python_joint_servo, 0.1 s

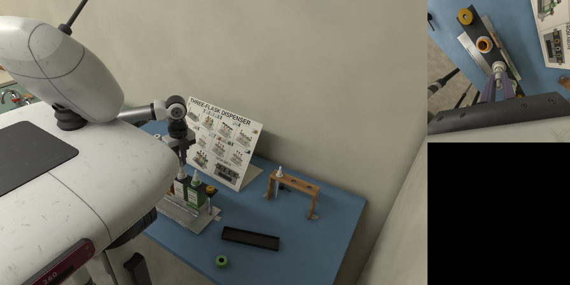R joints -88 103 72 130 68 95 64, 559 120 200, -1 1 -100, 95 -31 -1, 14. Torso joints 627. Base. Camera -49 -482 852, 67 49 -56, 59 -81 -1
arm.servo_j([-1.543, 1.803, 1.256, 2.270, 1.190, 1.662, 1.110])
arm.gripper.move(0.014)
torso.move(0.627)
base.move(0.000, 0.000, 0.000)

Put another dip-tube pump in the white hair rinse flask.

arm.servo_j([-1.548, 1.789, 1.279, 2.291, 1.223, 1.643, 1.103])
arm.gripper.move(0.000)
